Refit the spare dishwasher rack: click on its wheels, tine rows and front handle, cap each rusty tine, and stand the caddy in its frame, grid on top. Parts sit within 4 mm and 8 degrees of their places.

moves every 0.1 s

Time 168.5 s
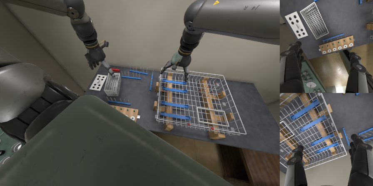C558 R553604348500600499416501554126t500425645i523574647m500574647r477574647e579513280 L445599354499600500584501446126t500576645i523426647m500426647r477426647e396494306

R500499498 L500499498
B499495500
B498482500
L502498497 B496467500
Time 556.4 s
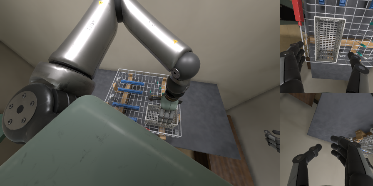C558 R652616266486576563409515461025t500478645i523520647m500521646r477520647e623553157 L534622301502600497518502598122t500570645i523431647m500431646r477431646e481523347

hold
hold
hold
B500504500
B501514500
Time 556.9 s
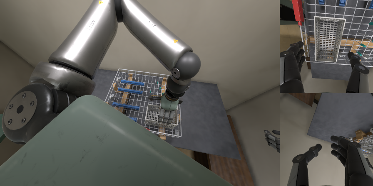C558 R652617266486576563409515461025t500478645i523520647m500521646r477520647e622553157 L534622301502600497518502598122t500570645i523431647m500431646r477431646e481523347

B502528499
B504541499
B504552499
B504557500
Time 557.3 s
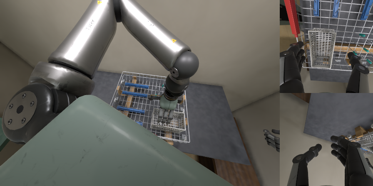C558 R651617267486576563409515461025t500478645i523520647m500521646r477520647e621553158 L532622301502600498518502598122t500570645i523431647m500431646r477431646e478523349

B504557499
B505553499
B504543499
B502531500
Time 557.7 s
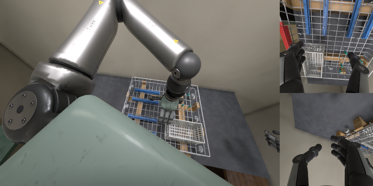C558 R653616266486577563409516461025t500478645i523520647m500521646r477520647e624553156 L535622300502600497518502598122t500570645i523431647m500431646r477431646e483523346

B501518500
hold
hold
hold
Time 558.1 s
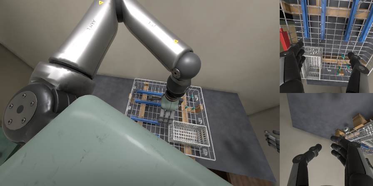C558 R653616266486577563409515461025t500478645i523520647m500521646r477520647e623553156 L534622300502600497518502598122t500570645i523431647m500431646r477431646e482523347

hold
hold
hold
hold
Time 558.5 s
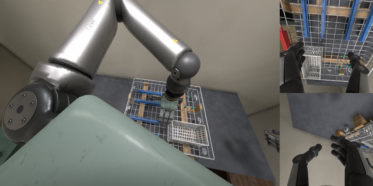C558 R652616266486577563409515461025t500478645i523520647m500521646r477520647e623553157 L534622301502600497518502598122t500570645i523431647m500431646r477431646e481523347

hold
hold
hold
Li500498500r500498500
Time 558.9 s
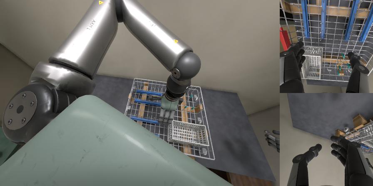C558 R652616266486576563409515461025t500478645i523520647m500521646r477520647e623553157 L534622300502600497518502598122t500570645i523431647m500431646r477431646e481523347

Lt500502500i500491497m500499500r500492498
Lt500503500i500483493m500497500r500483493
R498498500 Lt500504500i500475488m500496500r500473486
Lt500504500i500479489m500496500r500479489
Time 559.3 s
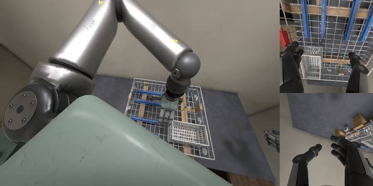C558 R652616266486577563409515461025t500478645i523520647m500521646r477520647e623553157 L534622300502600497518502598126t500573645i523416641m500428646r477416641e481523347

Li500485491r500485491
Lt500501500i500491494
Li500493495r500494495
Lr500495496
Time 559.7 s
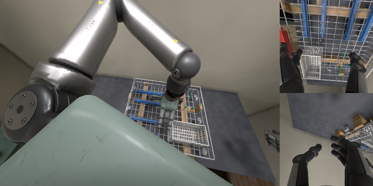C558 R652616266486576563409515461025t500478645i523520647m500521646r477520647e623553157 L534622300502600497518502598126t500576645i523399631m500426646r477401632e481523347

L496499506501499500500t500497500m500504500
L493499518502496500500t500494500m500508500
L490499533503493500500t500491500m500511500
L488500547504490499500t500489500m500511500e473489504
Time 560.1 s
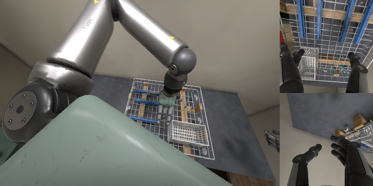C558 R652616266486576563409515461025t500478645i523520647m500521646r477520647e622553157 L532622309501600500513500599119t500570645i523399630m500433647r477397629e475523349

L481500553505488499500t500490500m500511500e468485502
L470499551506487499500t500491500m500511500e459492505
L459499547506487499500t500493499m500511500e452498505
L453499544506488499500t500494499m500511500e447503504
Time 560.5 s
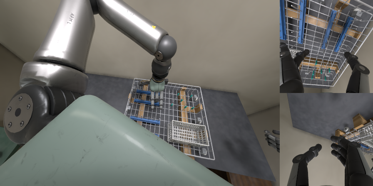C558 R652616266486576563409515461025t500478645i523520647m500521646r477520647e623553157 L519622331502600508493492599096t500559645i523399630m500446646r477397629e457518351

L451499539506488499500t500494499m500512500e444506502
L447500537505487498500t500493500m500512500e442508496
L445500533505487498500t500492500m500512500
L444501530504487498500t500491500m500512500
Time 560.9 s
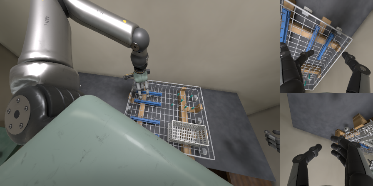C558 R653616266486576563409515461025t500478645i523520647m500521646r477520647e623553157 L497622348502599516475485595076t500553645i523399630m500460646r477397629e430522349

L443503527504488498500t500490500m500512500
L441505524503488497500t500490500m500512500
L440506521502487497500t500491500m500505500
L439507519502487497500t500491500m500505500
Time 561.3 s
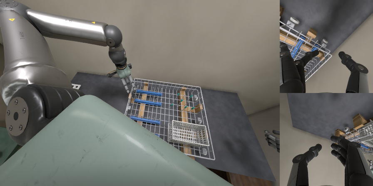C558 R653616266486576563409515461025t500478645i523520647m500521646r477520647e623553157 L472624359503598520456483588053t500543645i523399630m500472647r477397629e400535338

L439509516502488497500t500490500m500504500
L439511511501488497500t500489500
Re501499500 L439512505500487497500t500488500m500502500e460537447
L439513498500487497500t500498499m500504499r500501501e466523445
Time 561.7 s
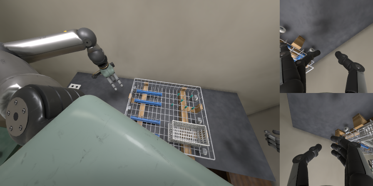C558 R653616266486576563409515461025t500478645i523520647m500521646r477520647e624553157 L446629364504598522440485579039t500532645i523399630m500476646r477397629e379553316

L437514492499487497500t500494499i500501501m500511497r500504503e471511442
L439514487498487497500t500498500i500499499m500500501r500500501e475496443
L441514484498487496500t500496500m500497501r500499499e482483448
L440515482497487497500t500498500m500498501r500498498e486478452
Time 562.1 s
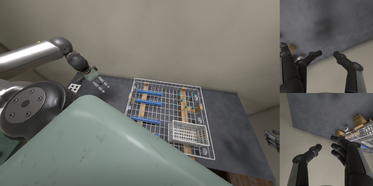C558 R653616266486576563409515461025t500478645i523520647m500521646r477520647e624553157 L419636359505598520425491566032t500528645i523399631m500479646r477399630e368552292

L440514484496488497500t500497500i500498498m500497500
L440515488496488497500
L439518494495487497500r500499500
L440519500495487497500i500497497e499502495
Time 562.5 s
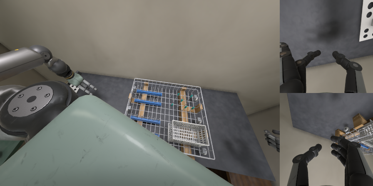C558 R653616267486576563409515461025t500478645i523520647m500521646r477520647e624553158 L392643354506599514414498551032t500526645i523400631m500477646r477398629e366548279

L439519504494487497500e501504507
L440519507494487497500e501503518
L441520508494488498500e504502527
L440521508493488499500e507504537
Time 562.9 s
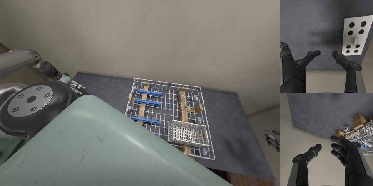C558 R653616266486576563409515461025t500478645i523520647m500521646r477520647e624553158 L366651356509599506406507533032t500525645i523400631m500476646r477397629e367549285

L444521507493488499500
L453520506494489499500
L463518505496492500500
L476513504
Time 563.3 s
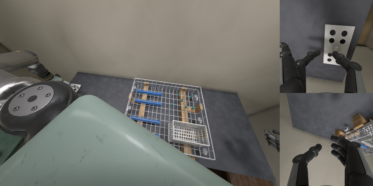C558 R653616266486577563409515461025t500478645i523520647m500521646r477520647e624553157 L346660359511599498402511517032t500525645i523400631m500476646r477397629e373552304

L487508501
hold
hold
L499499499
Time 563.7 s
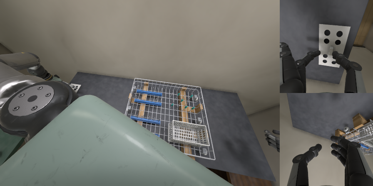C558 R653616266486577563409515461025t500478645i523520647m500521646r477520647e624553157 L342662359511599498402511517032t500525645i523400631m500476646r477397629e374553308

hold
hold
hold
hold
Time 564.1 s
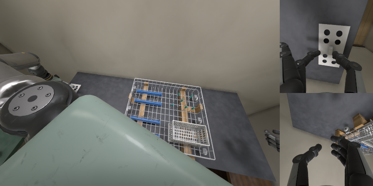C558 R653616266486577563409515461025t500478645i523520647m500521646r477520647e624553157 L342663359510599499402510517032t500525645i523400631m500476646r477397629e374553308

hold
hold
hold
L502499498
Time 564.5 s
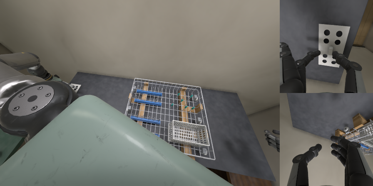C558 R653616266486577563409515461025t500478645i523520647m500521646r477520647e624553157 L342662359510599499402510517032t500525645i523400631m500476646r477397629e374553308

hold
hold
hold
L499506504
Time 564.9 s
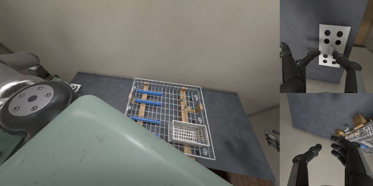C558 R653616266486577563409515461025t500478645i523520647m500521646r477520647e624553157 L342663359510599499402510517032t500525645i523400631m500476646r477397629e374553307

L497515510499500501500t500499500i500498498m500501500
L496522513t500496500m500505500
L496526511499500501500
L498521505t500499500m500501500
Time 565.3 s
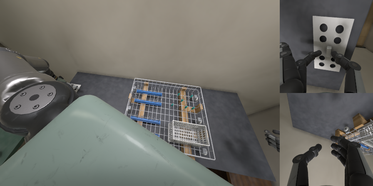C558 R653616266486577563409515461025t500478645i523520647m500521646r477520647e624553157 L341673365509600497402510517025t500523645i523400632m500480646r477397629e381556318

L500514500t500495499i500499499m500507498r500502502
L499506497t500498500i500497497m500502500r500501500
Lt500496500m500504500
Lt500497501m500503501
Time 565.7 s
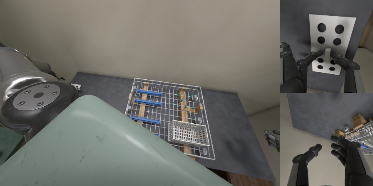C558 R653616266486576563409515461025t500478645i523520647m500521646r477520647e624554157 L341675365509600498402509517019t500519644i523401632m500483646r477401632e382557321

Lt500497501r500497498
Lt500497501m500504501
Lt500497501m500505500
Lt500496501
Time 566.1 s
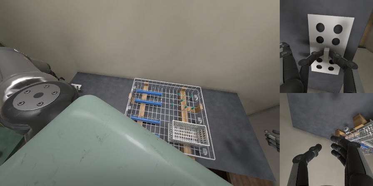C558 R653616266486577563409515461025t500478645i523520647m500521646r477520647e624553157 L340675365509600498402509517012t500516645i523401632m500486647r477398630e382557320

Lt500496500m500501499
Lt500497499i500497497m500508497r500501501
L501501499t500493496i500501500m500516493r500506505
Lt500489495i500504503m500522490
Lt500489495i500505504r500506505
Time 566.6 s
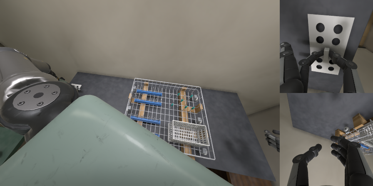C558 R653616266486577563409515461025t500478645i523520647m500521646r477520647e624553157 L341675365509600498402509517009t500514644i523405635m500488647r477402633e382557320

Li500504503r500506505
Li500503502r500506505
Lr500507505
hold
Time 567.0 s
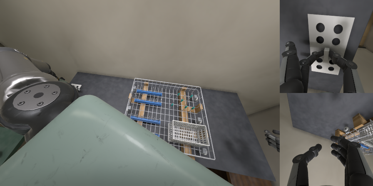C558 R653616266486577563409515461025t500478645i523520647m500521646r477520647e624553157 L341675365509600498402509517009t500514644i523412641m500488646r477408638e382557320

hold
L500497499i500498499r500504502
L501493499
L509486497501501500500m500519491r500504502
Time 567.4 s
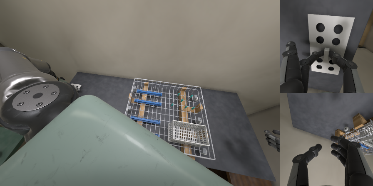C558 R653616266486577563409515461025t500478645i523520647m500521646r477520647e624553157 L341674365509600497402509517009t500514644i523412641m500488646r477414641e382556319

L520478494502503500500r500505503e481486473
L535470490503506499500e475483458
L545462488504509500500e475480448
L552460489506511500500e480482448
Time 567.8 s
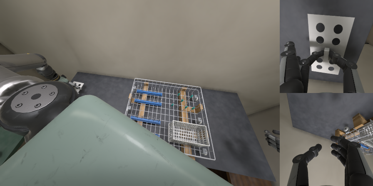C558 R653616266486577563409515461025t500478645i523520647m500521646r477520647e624553157 L355663361509600501404508525009t500514644i523411640m500488646r477418644e372549302

L553462488506511500500e487487455
L556464489506511500500e490489461
L556466489505511500500e494492470
L556468491504510500500e497495481
